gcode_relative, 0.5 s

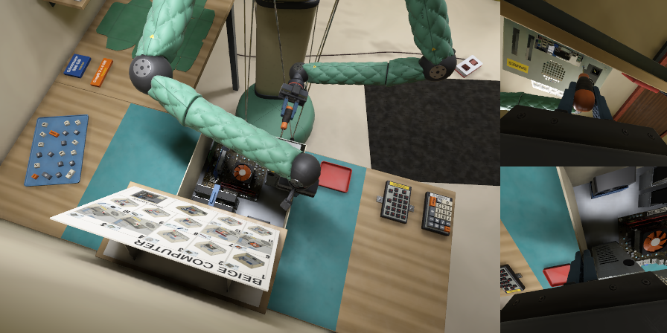R 810 20 162, 0 0 -100, -24 -97 0, 3. L 454 9 45, 97 -24 -1, 23 95 -19, 29. Base. Camera 1102 -98 1138, -36 -3 -93, -5 100 -1

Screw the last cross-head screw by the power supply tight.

T1 G91 G1 X0.0 Y0.0 Z0.0 A0.0 B0.0 C0.0 S0.0
T2 G91 G1 X-0.1 Y-0.8 Z-0.6 A60.0 B-12.0 C-6.9 S0.1
